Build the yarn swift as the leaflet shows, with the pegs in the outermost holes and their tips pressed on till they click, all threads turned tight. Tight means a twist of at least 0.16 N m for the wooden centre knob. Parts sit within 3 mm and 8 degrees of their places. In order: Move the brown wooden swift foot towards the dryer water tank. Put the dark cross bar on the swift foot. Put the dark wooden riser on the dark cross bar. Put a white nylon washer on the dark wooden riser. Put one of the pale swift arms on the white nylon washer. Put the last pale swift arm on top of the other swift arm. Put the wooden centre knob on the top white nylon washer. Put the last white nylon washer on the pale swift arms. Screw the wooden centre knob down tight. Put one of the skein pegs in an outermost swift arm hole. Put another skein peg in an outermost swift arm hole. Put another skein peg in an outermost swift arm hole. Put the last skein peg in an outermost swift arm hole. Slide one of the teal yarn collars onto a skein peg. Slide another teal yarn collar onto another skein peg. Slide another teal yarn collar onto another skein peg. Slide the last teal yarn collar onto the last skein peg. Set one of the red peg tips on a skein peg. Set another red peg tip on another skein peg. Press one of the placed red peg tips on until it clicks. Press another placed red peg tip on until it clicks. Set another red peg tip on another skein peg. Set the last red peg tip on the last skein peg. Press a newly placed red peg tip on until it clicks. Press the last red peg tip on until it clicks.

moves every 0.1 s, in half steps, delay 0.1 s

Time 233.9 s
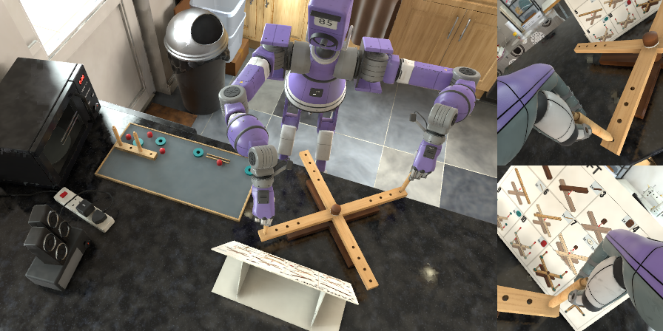C555 R517791399500600500501500400003t515534625i516558626m507545563r490543555e490757492 L641789441499600501534500594003t515465624i516440625m507455563r489457556e694759521

L500510500
L500510500
L500508500
hold
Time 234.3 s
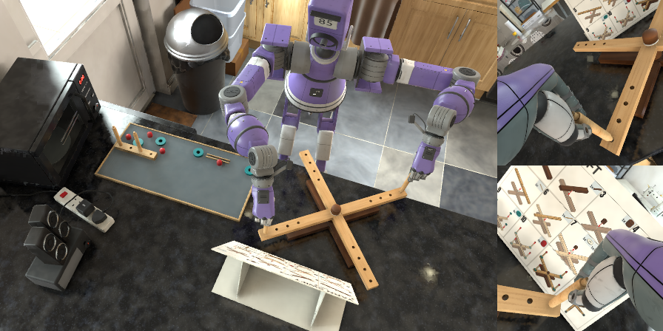C555 R517791399500600500501500400003t515534625i516558626m507545563r490543555e490757492 L641791441499600500533500594003t515465624i516440625m507455563r489457556e694760521

hold
hold
L500490500
L500482500
L501488502
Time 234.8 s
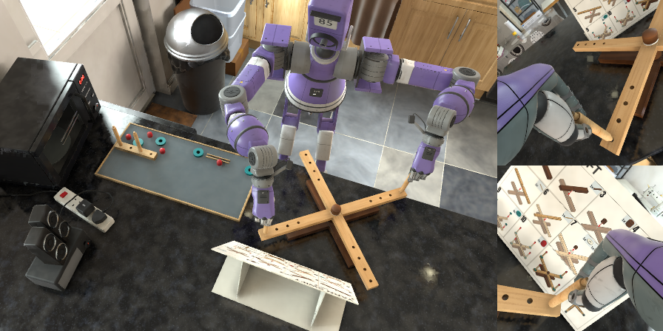C555 R517791399500600500501500400003t515534625i516558626m507545563r490543555e490757492 L641790441499600500533500594003t515465624i516440625m507455563r489457556e694760521

L503496500500500503500
hold
hold
hold
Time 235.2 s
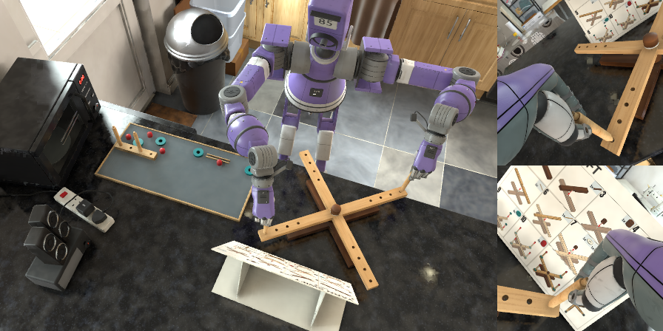C555 R517791399500600500501500400003t515534625i516558626m507545563r490543555e490757492 L641789441498600500533500594003t515465624i516440625m507455563r489457556e694760521

Lt503490497
L497498500500500497500
L496500498502500496500
L498504497
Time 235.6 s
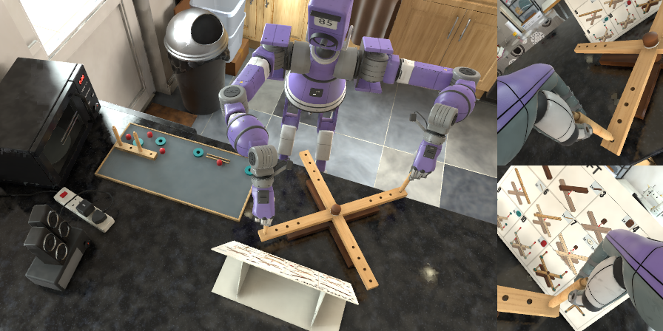C555 R517791399500600500501500400003t515534625i516558626m507545563r490543555e490757492 L641789441499600501534500594003t517465624i516440625m507455563r489457556e694759521

L500508497
L500510500
L500510500
Lt500491497i500508497
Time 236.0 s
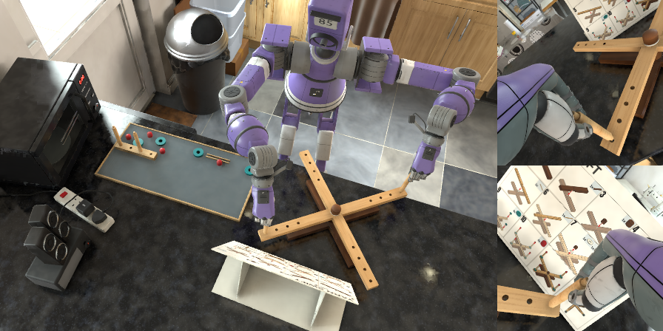C555 R517791399500600500501500400003t515534625i516558626m507545563r490543555e490757492 L641790440500600501533499594003t517465624i516440625m507455563r489457556e694759520

hold
hold
hold
L501492502
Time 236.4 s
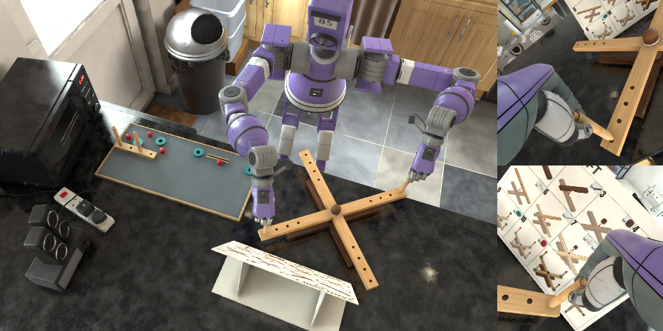C555 R517791399500600500501500400003t515534625i516558626m507545563r490543555e490757492 L641791440500600501533499594003t517465624i516440625m507455563r489457556e694760520

L501486502
L503490500498500501500
L506496501
hold
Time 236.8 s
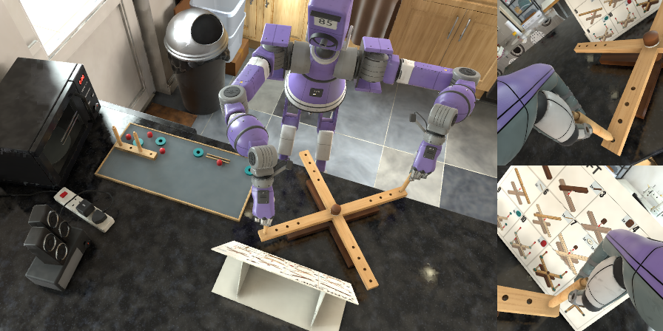C555 R517791399500600500501500400003t515534625i516558626m507545563r490543555e490757492 L641789441499600501533500594003t517465624i516440625m507455563r489457556e694759520

hold
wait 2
L498500501t499491497i501509497
L496500501
L497504500
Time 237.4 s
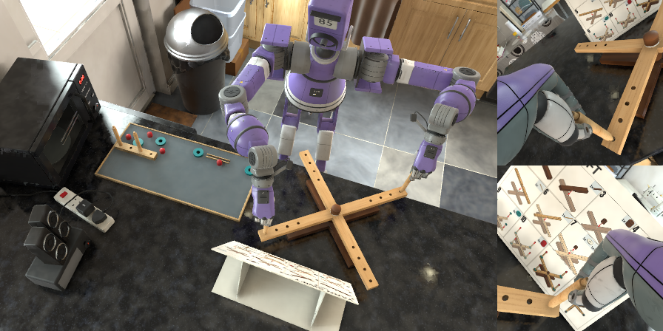C555 R517791399500600500501500400003t515534625i516558626m507545563r490543555e490757492 L641789441499600501533500594003t516465624i516440625m507455563r489457556e694760521

L500508500502500499500
L500510500
L500510500
hold
